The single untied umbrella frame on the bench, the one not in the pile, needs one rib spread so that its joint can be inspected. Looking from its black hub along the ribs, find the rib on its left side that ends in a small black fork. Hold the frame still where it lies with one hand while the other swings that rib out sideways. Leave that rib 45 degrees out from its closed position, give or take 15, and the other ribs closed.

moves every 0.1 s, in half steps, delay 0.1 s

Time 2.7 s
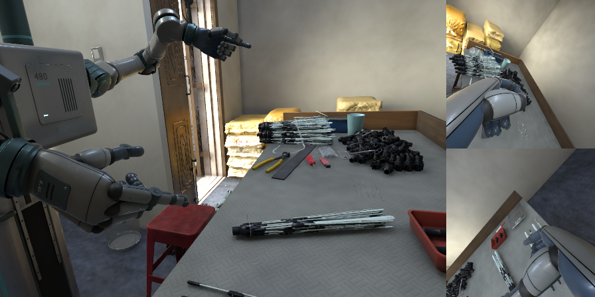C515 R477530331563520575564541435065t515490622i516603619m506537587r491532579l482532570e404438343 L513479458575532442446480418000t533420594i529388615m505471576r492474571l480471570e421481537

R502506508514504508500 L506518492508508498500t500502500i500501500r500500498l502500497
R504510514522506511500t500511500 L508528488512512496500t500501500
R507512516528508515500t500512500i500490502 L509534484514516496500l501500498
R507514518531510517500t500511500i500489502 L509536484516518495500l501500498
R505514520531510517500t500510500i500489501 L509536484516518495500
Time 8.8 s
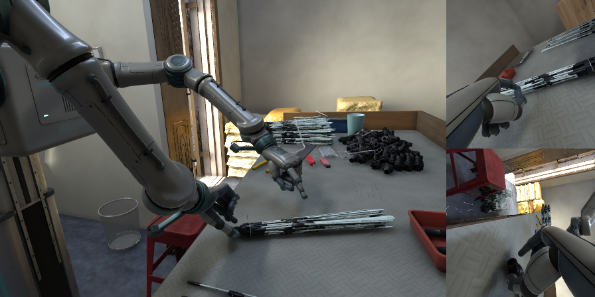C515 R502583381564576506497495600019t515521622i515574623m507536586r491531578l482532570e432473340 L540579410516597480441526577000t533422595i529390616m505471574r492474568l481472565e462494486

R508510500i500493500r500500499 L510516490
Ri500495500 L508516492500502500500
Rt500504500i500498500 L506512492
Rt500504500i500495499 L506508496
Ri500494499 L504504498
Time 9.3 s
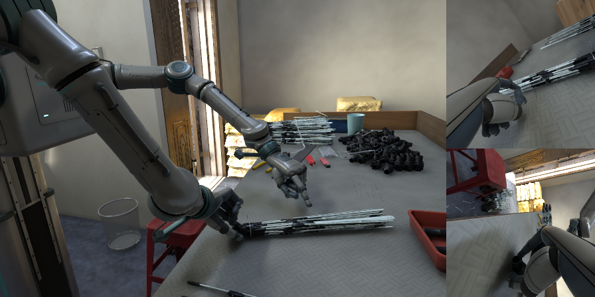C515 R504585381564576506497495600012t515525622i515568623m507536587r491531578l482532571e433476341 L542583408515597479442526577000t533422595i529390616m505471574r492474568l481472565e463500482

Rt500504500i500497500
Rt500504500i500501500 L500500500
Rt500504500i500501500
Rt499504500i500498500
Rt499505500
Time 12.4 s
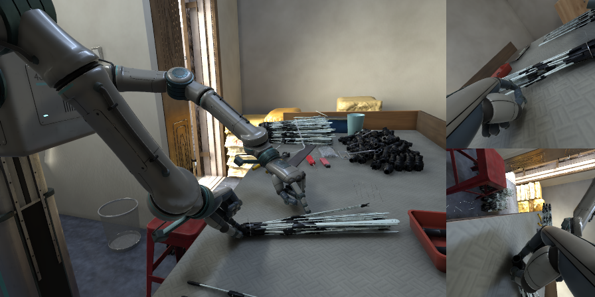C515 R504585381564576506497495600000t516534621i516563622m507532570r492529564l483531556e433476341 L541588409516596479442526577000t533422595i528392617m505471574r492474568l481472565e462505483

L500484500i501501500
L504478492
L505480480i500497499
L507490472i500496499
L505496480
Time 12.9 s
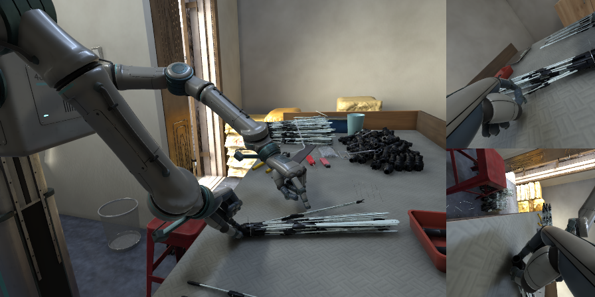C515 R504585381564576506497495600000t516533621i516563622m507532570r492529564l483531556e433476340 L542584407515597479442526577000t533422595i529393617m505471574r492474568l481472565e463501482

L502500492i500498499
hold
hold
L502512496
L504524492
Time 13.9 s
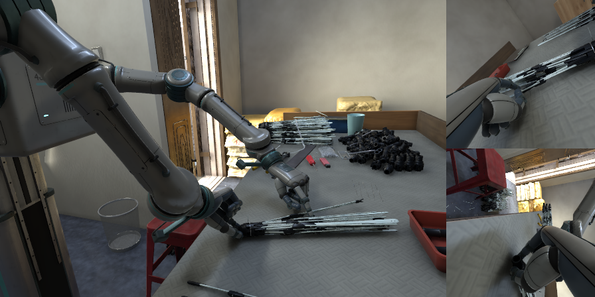C515 R504585381564576506497495600000t516533621i516563622m507532569r492529564l483531556e433476340 L542590406515597479442526577000t533422595i529390615m505471574r492474568l481472565e463506478

L489500536
L485498544
L480500549
L477500547
L477500539
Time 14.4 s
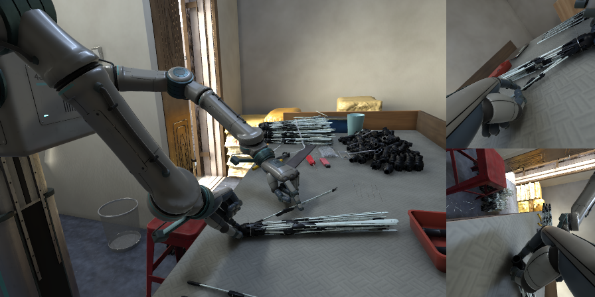C515 R504585381564576506497495600000t516533621i516563622m507532569r492529564l483531556e433476340 L538590417516597479442526577000t533422595i529390615m505471574r492474568l481472565e461504489

L481500529
L487500518
L492500510
L496500504
L502494500
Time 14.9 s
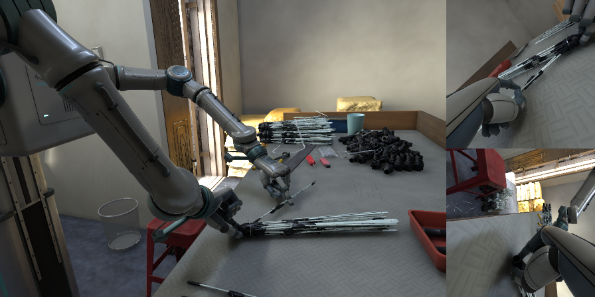C515 R504585381564576506497495600000t516533621i516563622m507532569r492529564l483531556e433476340 L534590422515597479442526577000t533422595i529390615m505471574r492474568l481472565e459502497

L506482494
L506464492
L504452494
L502464498
hold
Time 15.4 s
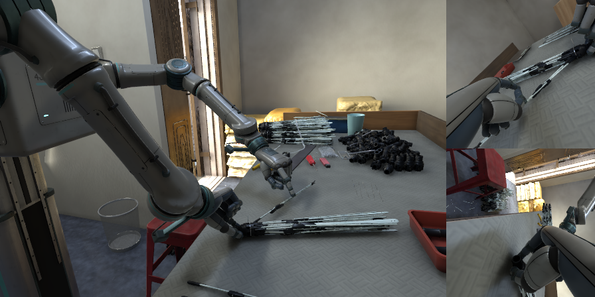C515 R504585381564576506497495600000t516533621i516563622m507532569r492529564l483531556e433476340 L535582421516597479442526577000t533422595i529390615m505471574r492474568l481472565e459497497

hold
hold
Rt500509497i502490498 L500484498
Rt500503499i501497499r500500499 L500468498
Rt500499500i500501500r500500499 L500456500
Rt500497500i499503500r499500500 L496452502
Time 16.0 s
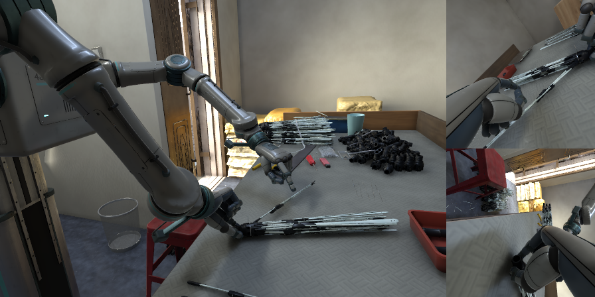C515 R504585381564576506497495600000t516533622i516563622m507532569r493529564l483531556e433476340 L535578421516597479442526577000t533422595i529390615m505471574r492474568l481472565e459492497

Rt500495500i499504500r499500500 L488454510
R498496500t499484500i499515500m500501508r500500503l500499504 L477462521
R488480500i499513500m500501506r499502509l499500508 L471466527
R474458499t500490500i500509500m500502512l499500507e482456495 L469466527
R464442495t500497500m500502507r499501506l499502509 L469466527
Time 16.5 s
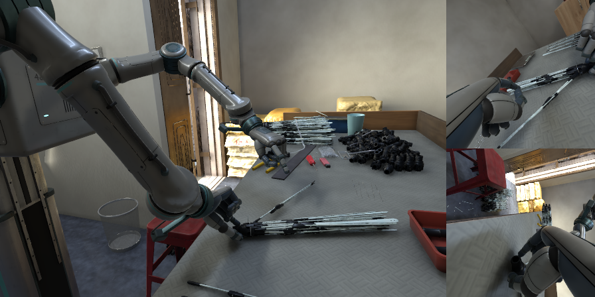C515 R503584381564576506497495600019t515521622i515576623m507533575r492529568l483530560e432474340 L531567425516597479442526577000t533422595i529390615m505471574r492474568l481472565e456481502

R456436493i500499500m500502506r500500504 L471466525
R450438492m499502504r500501503l500502505 L477474519
R446442490r500501503l500501503e452438488 L484482512
R446444486m500501503e448440492
R448444488l500500502e446444494 L498498502
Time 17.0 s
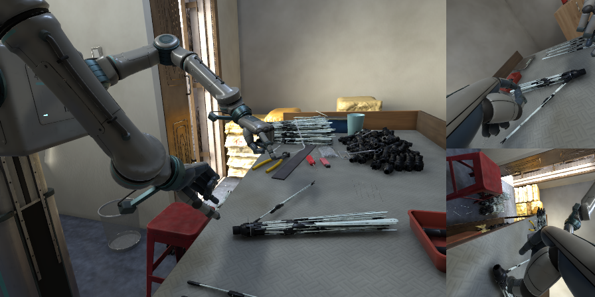C515 R490567379565576506497495600024t515517622i515578623m506536583r491531577l482532569e421458336 L524559431516597480442526577000t533422595i529390615m505471574r492474568l481472565e450474509

R458454489m500501502
R472470493m500500502
R486486496
Rm500500501 L502502500
hold
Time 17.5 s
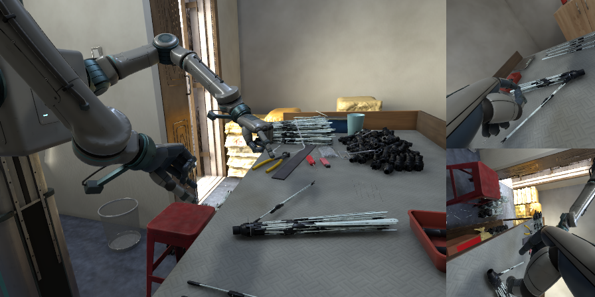C515 R480557376565576506497495600024t515517622i515578623m507536586r491531578l482532570e411448334 L524558431516597480442526577000t533422595i529390615m505471574r492474568l481472565e449473509

hold
hold
hold
hold
hold
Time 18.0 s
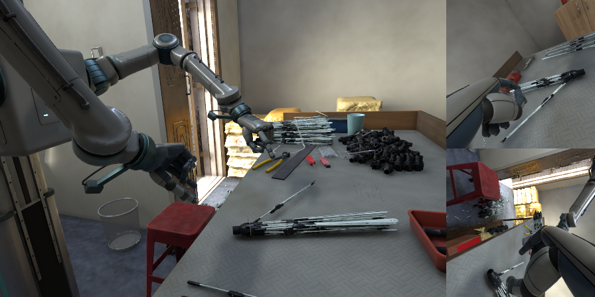C515 R481557376564576506497495600024t515517622i515578623m506536587r491531578l482532570e411448334 L524559431515597480442526577000t533422595i529390615m505471574r492474568l481472565e450473509

hold
hold
hold
hold
hold
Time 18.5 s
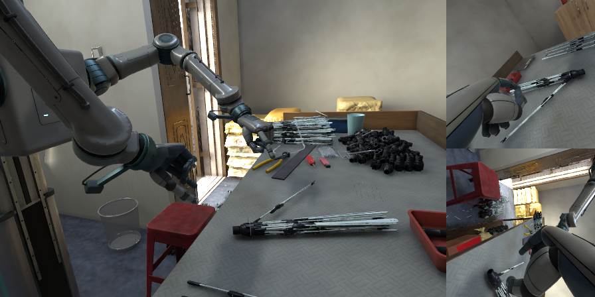C515 R481557376564576506497495600024t515517622i515578623m506536587r491531578l482532570e411448334 L524559431515597480442526577000t533422595i529390615m505471574r492474568l481472565e450473509

done
